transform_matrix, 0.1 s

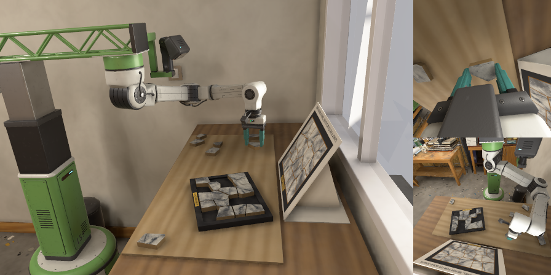R 796 175 79, 1 0 -100, 97 -24 1, 56. Base. Camera 810 -1148 605, -16 92 -35, 99 14 -7
matrix: 0.240 0.971 0.006 0.796 0.971 -0.240 0.002 0.175 0.003 0.005 -1.000 0.079; gripper: 0.056
base: 0.000 0.000 0.000

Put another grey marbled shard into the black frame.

matrix: 0.408 0.913 -0.002 0.774 0.913 -0.408 -0.003 0.123 -0.004 -0.001 -1.000 0.081; gripper: 0.046
